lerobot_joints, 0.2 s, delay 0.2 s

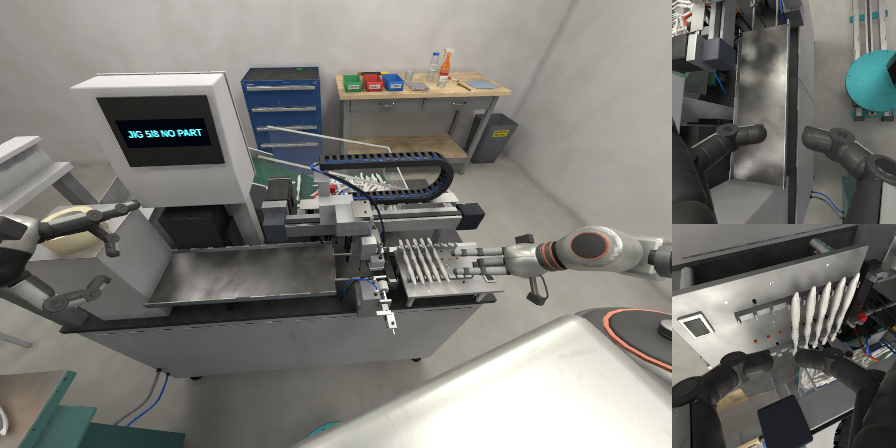R joints 59 119 -100 121 -70 23 90, 321 -515 1013, 49 20 -85, 24 91 35, 17, tips 0 -18 129, 23 102 129, 0 16 131, -23 103 129. L joints 107 75 -101 117 -57 64 -168, 442 232 1229, 10 -62 -78, -89 29 -35, 28, tips 0 24 129, 23 -101 131, 0 -22 131, -23 -102 129. Torso joints 809. Base. Head -20 46. Camera 126 -28 1541, 66 -24 -72, -34 -94 0
{"right_j1.pos": 59.4, "right_j2.pos": 118.7, "right_j3.pos": -99.9, "right_j4.pos": 120.7, "right_j5.pos": -69.7, "right_j6.pos": 22.7, "right_j7.pos": 89.8, "right_grip.pos": 13, "right_thumb_x.pos": 0.0, "right_thumb_y.pos": -18.1, "right_thumb_z.pos": 128.7, "right_index_x.pos": 23.0, "right_index_y.pos": 102.4, "right_index_z.pos": 129.4, "right_middle_x.pos": 0.0, "right_middle_y.pos": 16.3, "right_middle_z.pos": 130.9, "right_ring_x.pos": -23.0, "right_ring_y.pos": 102.7, "right_ring_z.pos": 129.1, "left_j1.pos": 107.3, "left_j2.pos": 75.2, "left_j3.pos": -100.7, "left_j4.pos": 116.9, "left_j5.pos": -57.2, "left_j6.pos": 64.0, "left_j7.pos": -168.1, "left_grip.pos": 22, "left_thumb_x.pos": 0.0, "left_thumb_y.pos": 23.9, "left_thumb_z.pos": 129.2, "left_index_x.pos": 23.0, "left_index_y.pos": -100.9, "left_index_z.pos": 130.7, "left_middle_x.pos": 0.0, "left_middle_y.pos": -21.8, "left_middle_z.pos": 130.5, "left_ring_x.pos": -23.0, "left_ring_y.pos": -102.4, "left_ring_z.pos": 129.1, "t1.pos": 809.3, "forward.pos": 0.0, "left.pos": 0.0, "turn_left.pos": 0.0, "pan.pos": -20.0, "tilt.pos": 45.7}

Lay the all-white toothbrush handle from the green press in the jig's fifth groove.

{"done": true}
